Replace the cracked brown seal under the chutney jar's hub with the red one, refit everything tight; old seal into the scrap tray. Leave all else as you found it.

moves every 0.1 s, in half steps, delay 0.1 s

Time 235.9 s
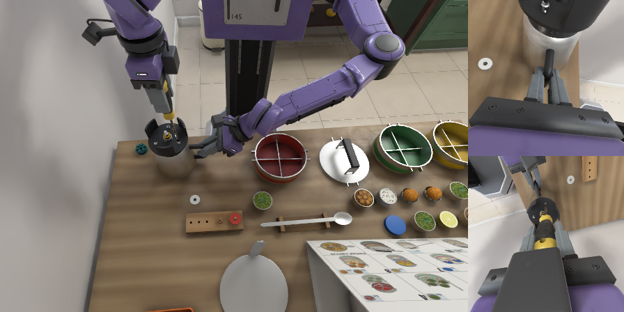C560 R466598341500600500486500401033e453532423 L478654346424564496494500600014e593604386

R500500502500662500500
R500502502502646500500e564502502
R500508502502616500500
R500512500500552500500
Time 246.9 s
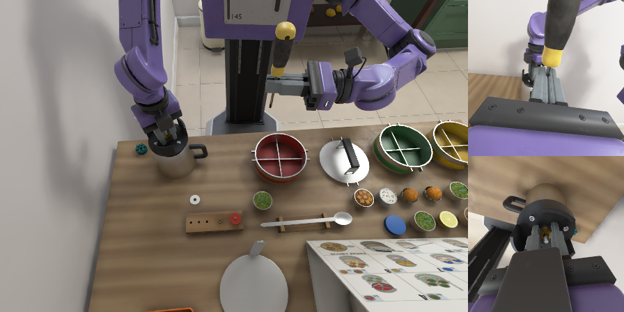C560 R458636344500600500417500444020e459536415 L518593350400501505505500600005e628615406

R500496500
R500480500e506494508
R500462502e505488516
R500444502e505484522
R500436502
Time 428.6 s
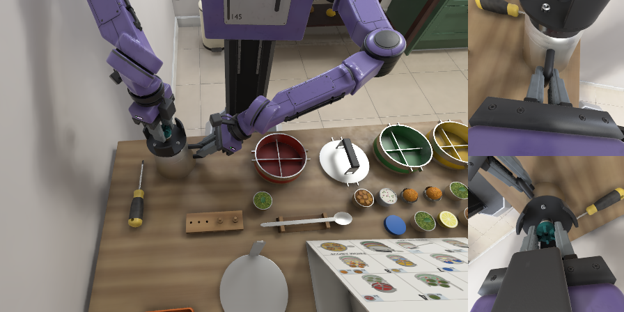C560 R457630344500600500453500411032e428544416 L477655346424564492490500600014e593602386

R500500500500662500500
R500500500500662500500e578468507
R500500500500662500500
R500500500500664500500
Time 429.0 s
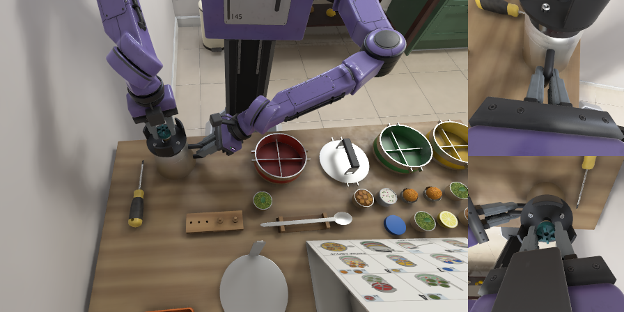C560 R457630344500600500402500481032e439537417 L477655346424565492490500599014e593602386

R500500500500664500500
R500500500500664500500e578490501
R500500500500662500500
R500500500500662500500
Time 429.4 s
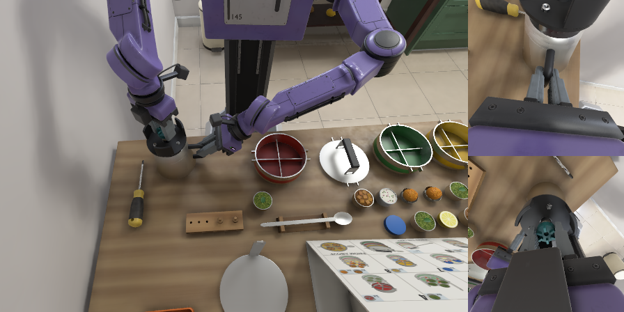C560 R457630344500600500424500565032e452534417 L477655346424565492490500600014e593602386

R500500500500654500500
R500500500500612500500
R500500500500564500500
hold
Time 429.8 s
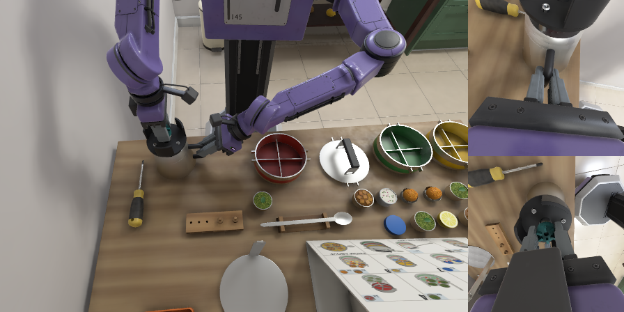C560 R458630344500600500498500600032e464534417 L477655346424565492490500600014e593602386

hold
hold
hold
R500500502500450500510
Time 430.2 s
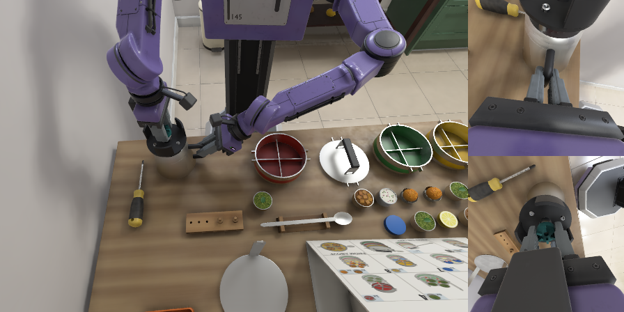C560 R458630344500600500508500600032e465535417 L477655346424565492490500600014e593602386

R500500502500400500500
R500500502500358500500
R500498500500342500500
R500498500500338500500
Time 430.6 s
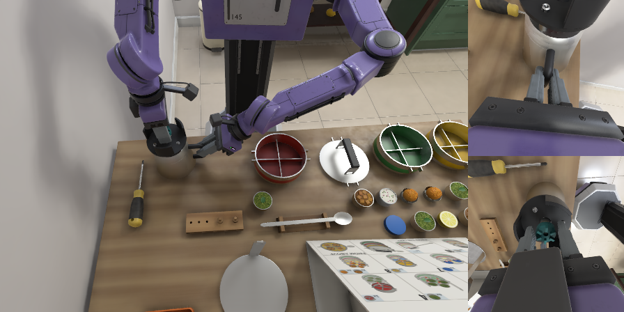C560 R457630344500600500469500595042e460534418 L477655346424565492490500600014e593602386

R500498498500338500500e416510497
R500500500500338500500
R500500500500338500500
R500500500500338500500
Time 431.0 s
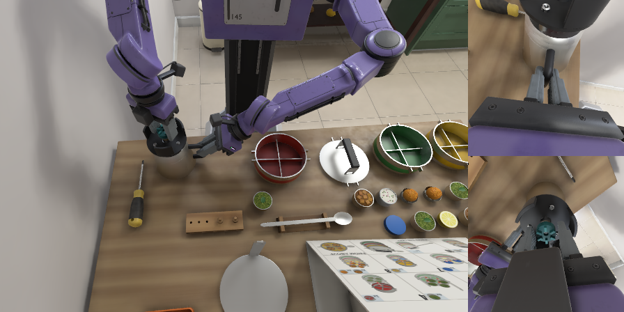C560 R457630344500600500406500535042e447535417 L477655346424565492490500599014e593602386

R500500500498338500500e418532495
R500498500498338500500
R500500500498338500500
R500498500500338500500
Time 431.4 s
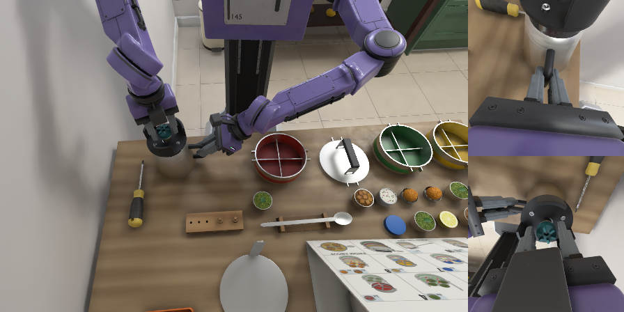C560 R457630344500600500414500448042e434540417 L477655346424565492490500600014e593602386

R500500500500346500500e436546492
R500498500500388500500
R500500500
R500500500500476500500
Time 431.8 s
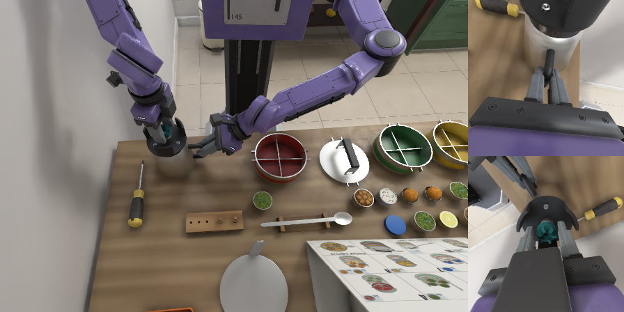C560 R457630344500600500481500402042e424546415 L477655346424565492490500600014e593602386

hold
hold
hold
R500500500500550500460
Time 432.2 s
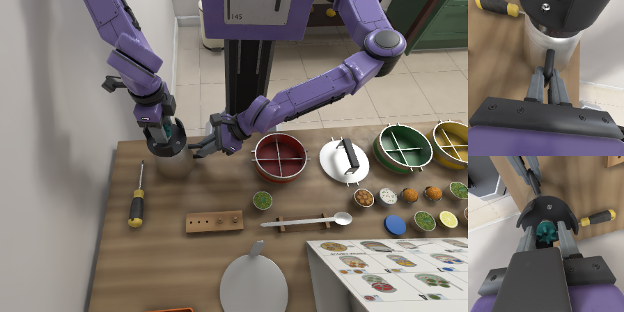C560 R457630344500600500492500400042e423547415 L477655346424565492490500600014e593602386

R502500500500600500460
R502500500500642500460e556460508
R502500500500658500500
R500500500500662500500
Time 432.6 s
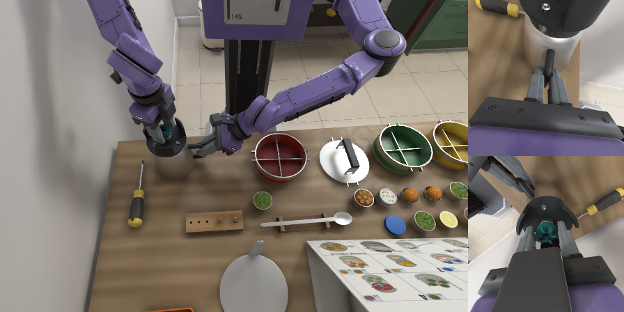C560 R458630344500600500453500412042e428544416 L477655346424565492490500600014e593602386

R500500500500662500468
R500500500500662500500e576468505
R500500500500662500500
R500500500502662500500
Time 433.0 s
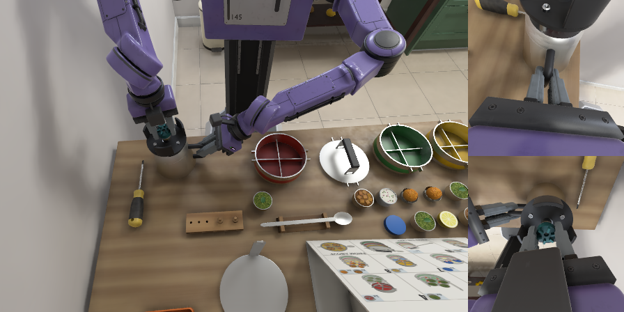C560 R457630344500600500402500481032e439538417 L477655346424565492490500600014e593602386

R500500500502662500500
R500500500502662500500
R502500500502662500500
R502500500500664500500e576498499
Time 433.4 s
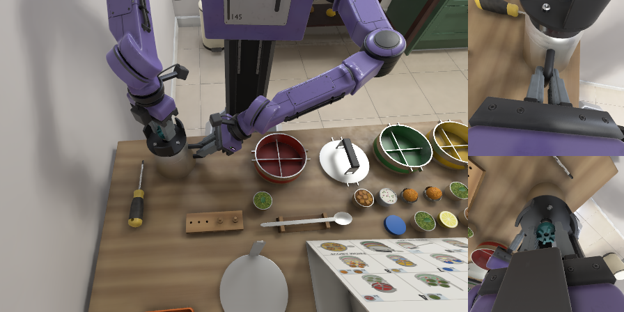C560 R457630344500600500424500565032e452535417 L477655346424565492490500600014e593602386

R502500500500656500500
R502500500500614500500
hold
hold
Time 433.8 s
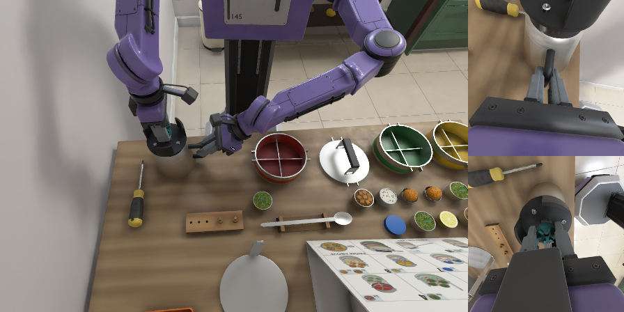C560 R457630344500600500498500600032e464534417 L477655346424564492490500600014e593602386

R500500500
hold
hold
R500500500500450500510
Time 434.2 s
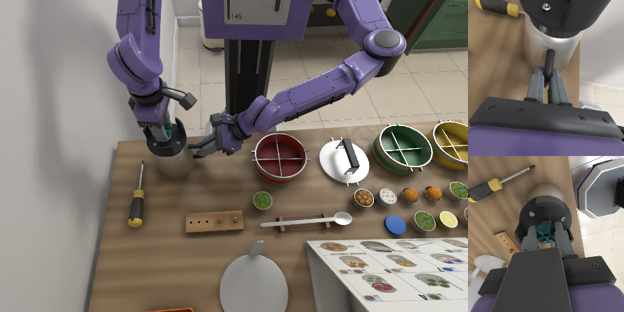C560 R457630344500600500508500600032e465535417 L477655346424565492490500599014e593602386

R502500500500400500500
R500500500500358500500
R500500500500342500500
R500498500500338500500
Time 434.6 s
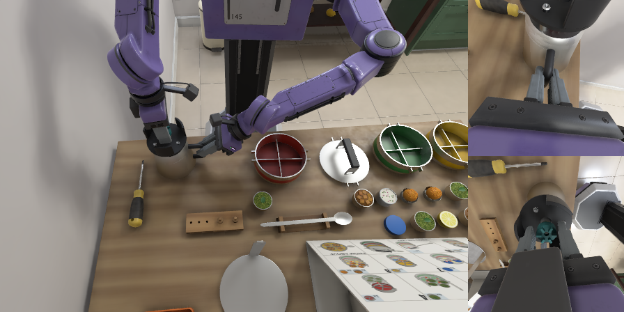C560 R458631344500600500469500595042e460534417 L477655346424565492490500600014e593602386

R500498500500338500500e416512499
R500498500500338500500
R500500500500338500500
R500500500500338500500
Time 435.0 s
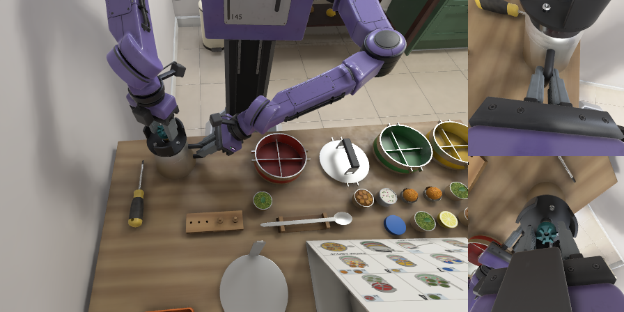C560 R457630344500600500406500535042e447535417 L477655346424565492490500600014e593602386

R500500500500338500500e420530495
R500498500498338500500
R500500500498338500500
R500500500498338500500e428544493
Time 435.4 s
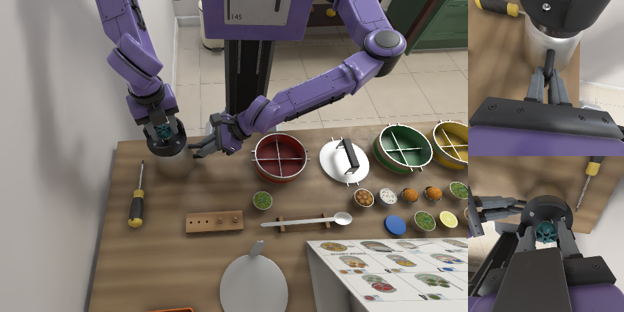C560 R458630344500600501414500448042e434540416 L477655346424565492490500600014e593602386

R500500500500346500500
R500500500500388500500
R500500500500436500500
R500500500
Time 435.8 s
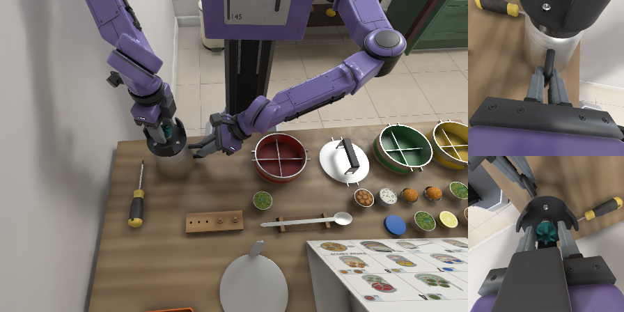C560 R457630344500600500481500402042e424546415 L477655346424565492490500600014e593602386

hold
hold
hold
R500500500500550500460
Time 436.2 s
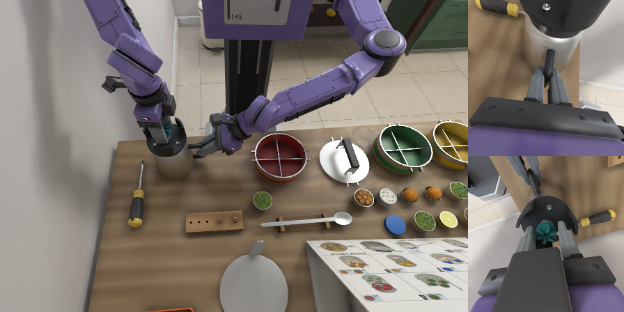C560 R457630344500600500492500400042e423547415 L477655346424565492490500600014e593602386

R502500500500600500460e536472505
R502500500500642500468
R502500500500658500500
R502500500500662500500
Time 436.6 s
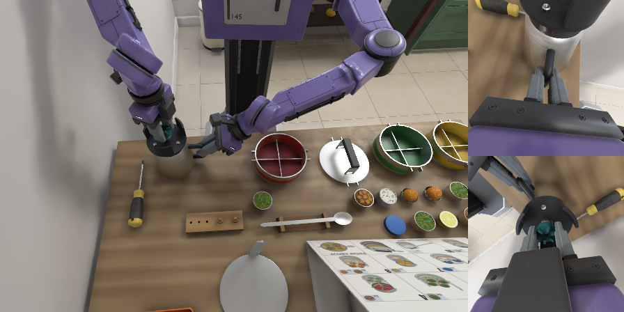C560 R457631344500600500454500411032e427544416 L477655346424565492490500600014e593602386

R500500500500664500500e576462505
R500500500502664500500
R500500500502662500500
R500500500502662500500
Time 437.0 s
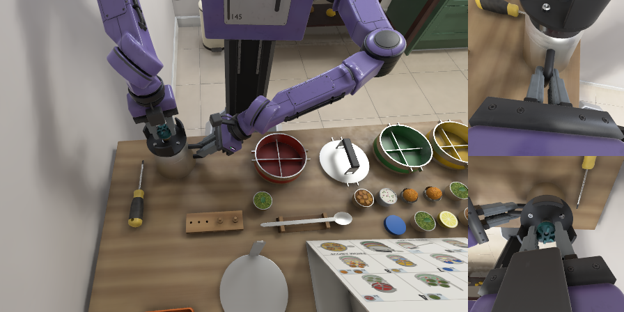C560 R457631344500600500402500481032e439537417 L477655346424565492490500599014e593602386

R500500500500662500500
R500500500500662500500e578490503
R500500500500662500500
R500500500500662500500
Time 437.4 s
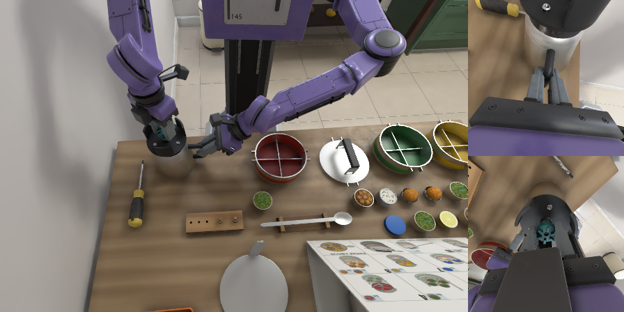C560 R458631344500600500424500565032e452534417 L477655346424565492490500600014e593602386

R500500500500654500500
R500500500500614502500
hold
hold
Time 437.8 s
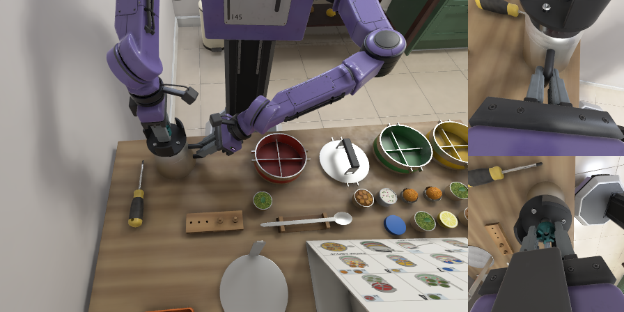C560 R458631344500600500497500600032e464535417 L477655346424565492490500600014e593602386

hold
R500500502500502500500
hold
hold
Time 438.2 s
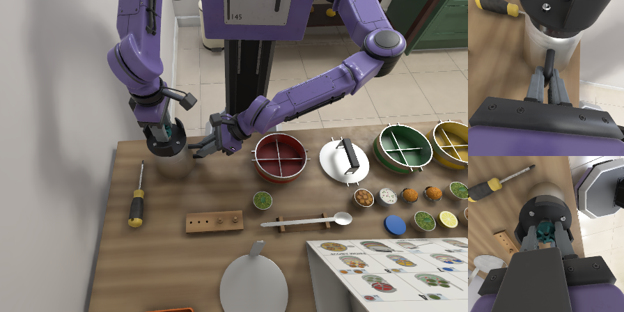C560 R458631344500600500508500600032e465535417 L477655346424565492490500600014e593602386

R500500500500450500510
R500500500500400500500
R500500500500358500500
R500498500500342500500e420500499
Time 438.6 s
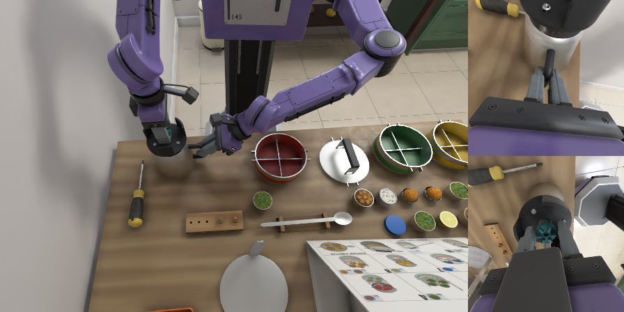C560 R458631344500600500479500598042e463534417 L477655346424565492490500600014e593602386

R500498500500338500500
R500498500500338500500
R500500500500338500500
R500500500500338500500
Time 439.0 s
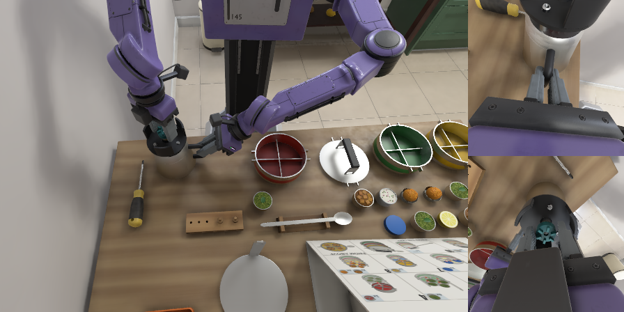C560 R457631344500600500411500545042e450535417 L477655346424565492490500600014e593602386

R500500500500338500500e416526495
R500500500500338500500
R500498500498338500500
R500500500498338500500
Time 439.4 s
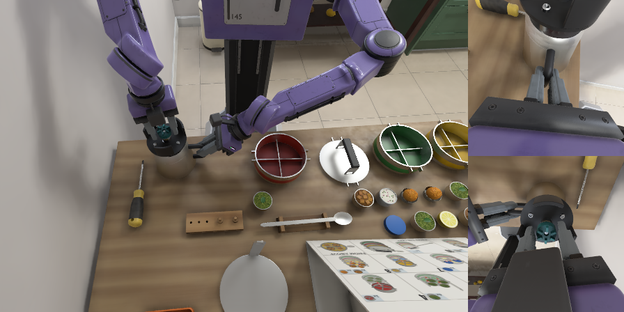C560 R457631344500600501409500458042e437538417 L477655346424565492490500600014e593602386

R500498500498338500500e428546493
R500500500500346500500
R500498500500388500500
R500500500500436500500
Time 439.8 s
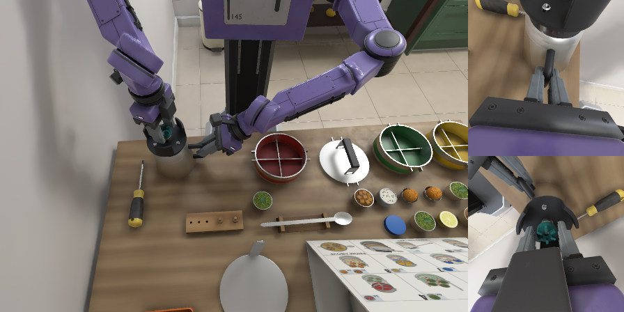C560 R457631344500600500474500403042e426545416 L477655346424565492490500600014e593602386

hold
hold
hold
hold
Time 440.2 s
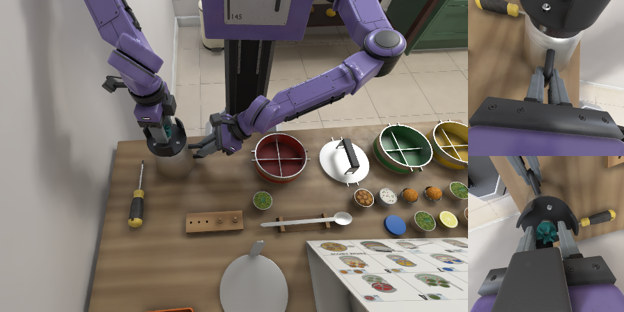C560 R458631344500600500492500400042e423547415 L477655346424565492490500600014e593602386

R500500500500550500460
R500500500500600500460
R500500500500642500468e556460506
R502500500500658500500
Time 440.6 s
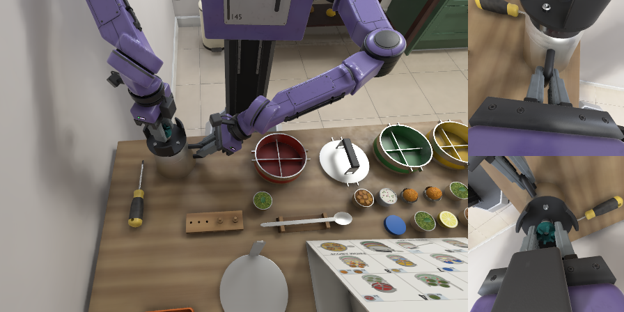C560 R457631344500600500463500407032e425545416 L477655346424565492490500600014e593602386

R500500500500662500500
R500500500502664500500
R500500500502664500500e578468503
R500500500502662500500
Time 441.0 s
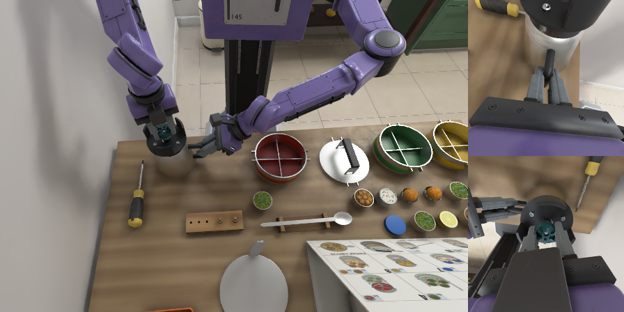C560 R457631344500600500405500470032e436539417 L477655346424565492490500600014e593602386

R500500500500662500500
R500500500500662500500
R500500500500662500500
R500500500500662500500
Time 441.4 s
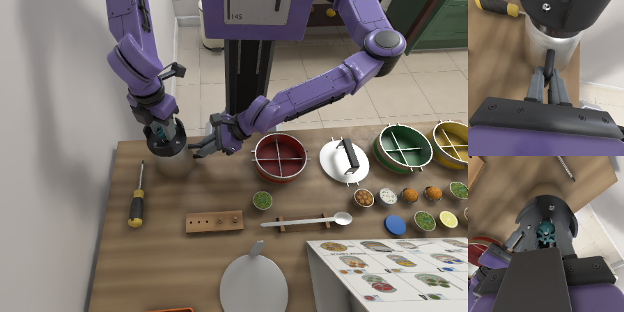C560 R457631344500600500417500556032e449535417 L477655346424565492490500600014e593602386

R500500500500662500500e574500499
R500500500500654500500
R500500500500614500500
hold
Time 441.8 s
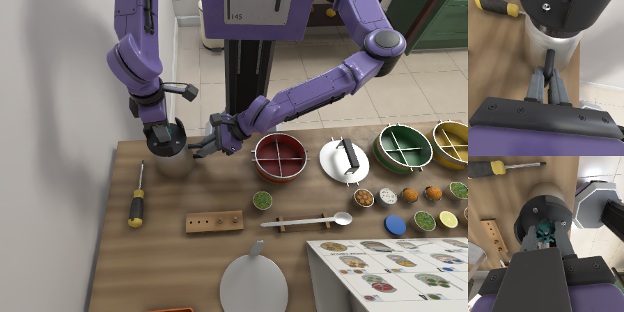C560 R457631344500600500490500599032e461534417 L477655346424565492490500600014e593602386

hold
hold
hold
hold
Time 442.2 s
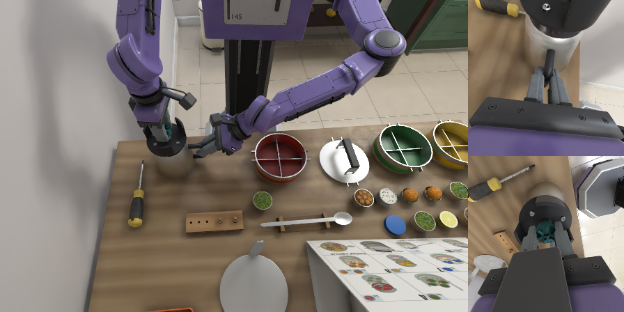C560 R457631344500600500508500600032e465535417 L477655346424565492490500600014e593602386

R500500500500450502510
R500500500500400502500
R500500500500358502500
R500500500500344500500
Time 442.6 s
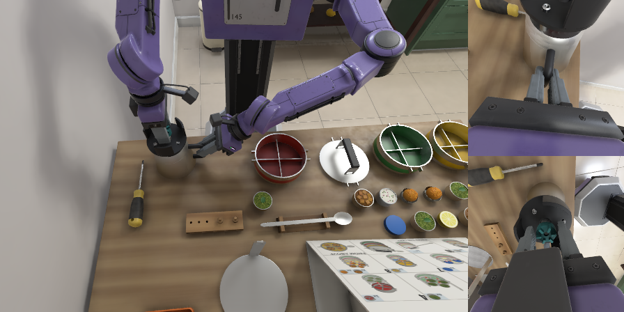C560 R458631344500600500479500598042e462534417 L477655346424564492490500600014e593602386

R500498500500340500500
R500498500500338500500e414510497
R500498500500338500500
R500500500500338500500
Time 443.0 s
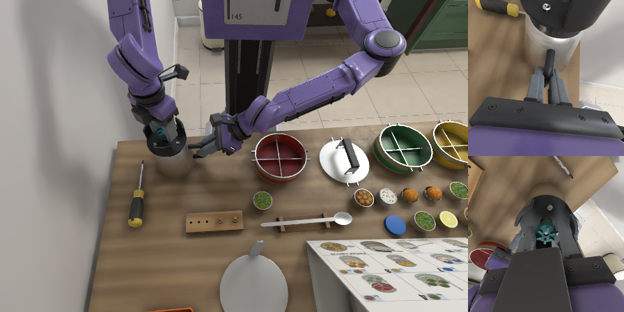C560 R457631344500600500411500545042e451535417 L477655346424565492490500600014e593602386

R500500500500338500500
R500500500500338500500
R500498500500338500500e420538495
R500500500500338500500
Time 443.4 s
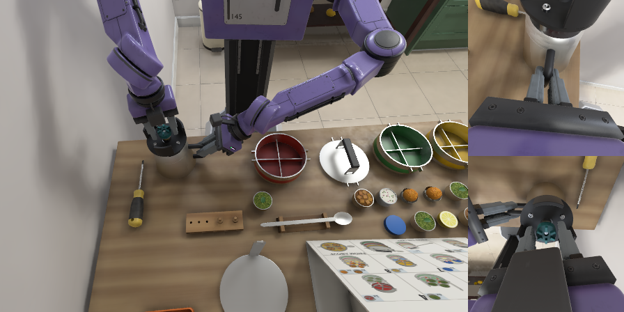C560 R457631344500600500409500459042e437538417 L477655346424565492490500600014e593602386

R500500500498338500500
R500500500498346500500
R500500500498388500500
R500500500500436500500
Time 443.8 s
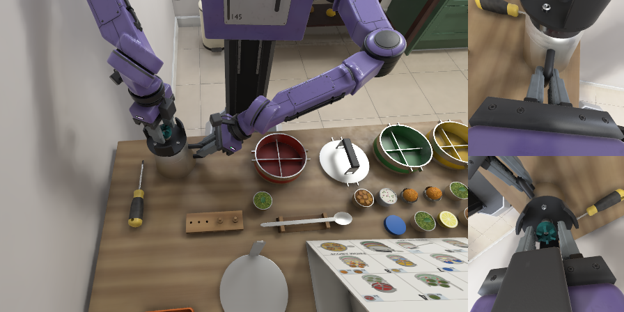C560 R457631344500600500474500404042e426545416 L477655346424565492490500600014e593602386

hold
hold
hold
hold
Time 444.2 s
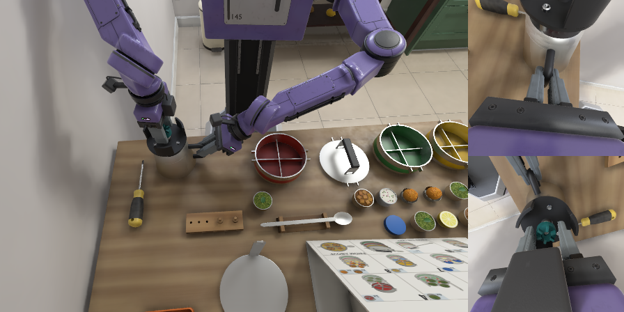C560 R457631344500600500492500400042e423547415 L477655346424564492490500600014e593602386

R502500500500550500460e514488503
R502500500500600500460
R502500500500642500468
R502500500500658500500
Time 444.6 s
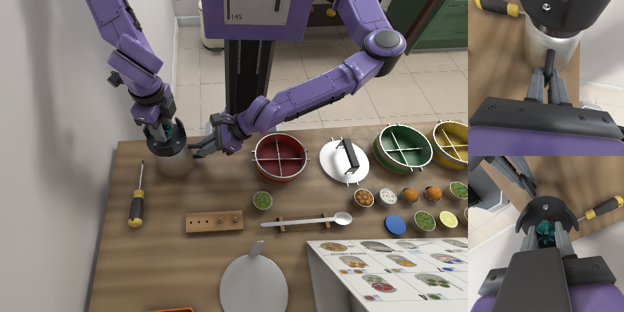C560 R457631344500600500463500407032e425546416 L477655346424565492490500600014e593602386

R502500500500662500500e572460507
R500500500500662500500
R500500500500662500500
R500500500500662500500
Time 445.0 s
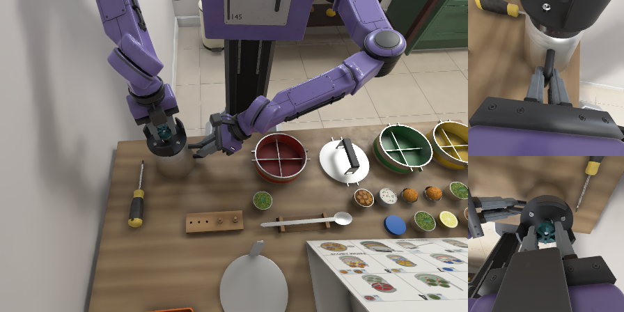C560 R457631344500600500405500470032e436539417 L477655346424564492490500600014e593602386

R500500500502664500500
R500500500502664500500e580484501
R500500500500664500500
R500500500500662500500
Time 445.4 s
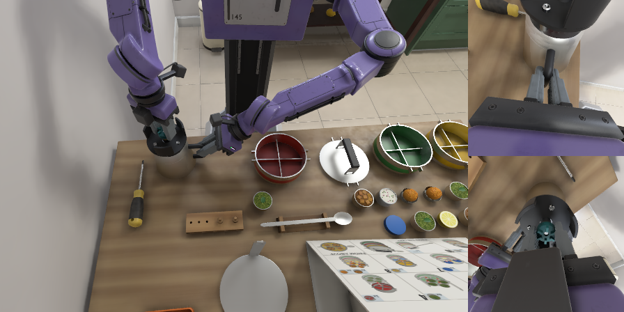C560 R457631344500600500417500556032e449535417 L477655346424564492490500600014e593602386

R500500500500662500500
R500500500500654500500
R500500500500612500500
R500500500500564500500
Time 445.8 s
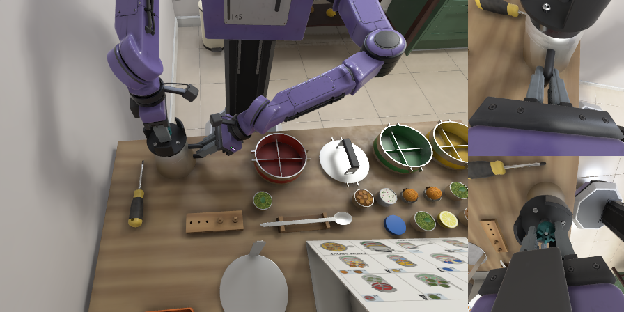C560 R458631344500600500490500600032e461534417 L477655346424564492490500600014e593602386

hold
hold
hold
hold
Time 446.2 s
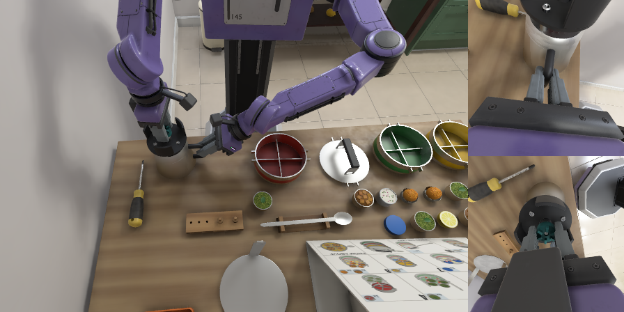C560 R458631344500600500508500600032e465535417 L477655346424564492490500600014e593602386

R500500500500450500510
R500500500500400500500
R500500500500358500500
R500498500500342500500e420500501
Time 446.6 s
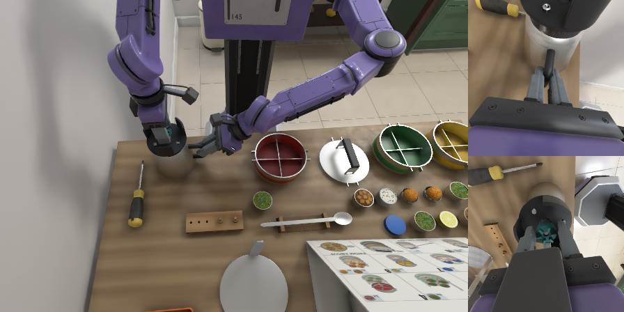C560 R458631344500600500479500598042e463534417 L477655346424564492490500600014e593602386

R500498500500338500500
R500498500500338500500
R500500500500338500500
R500500500500338500500
